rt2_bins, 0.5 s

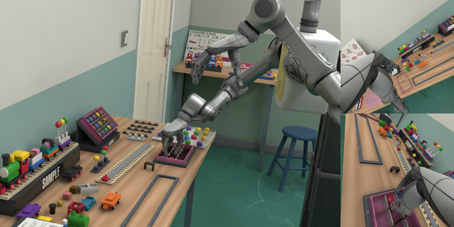R 523 -61 45, 0 0 -100, 78 63 0, 14, tips 15 29 133, 16 72 136, 7 48 69, -11 45 62. L 349 541 506, 0 0 -100, -100 0 0, 104, tips 9 10 133, 25 -112 135, 6 -113 135, -11 -113 131. Base. Camera 324 1904 802, 11 -95 -28, -99 -13 8

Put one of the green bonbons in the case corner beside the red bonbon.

0 118 79 142 128 128 128 211 128 127 128 128 127 127 128 128 135 128 127 134 128 128 128 128 128 128 0 128 128 128 128 128 128 128 128 128 128 128 128 128 128 128
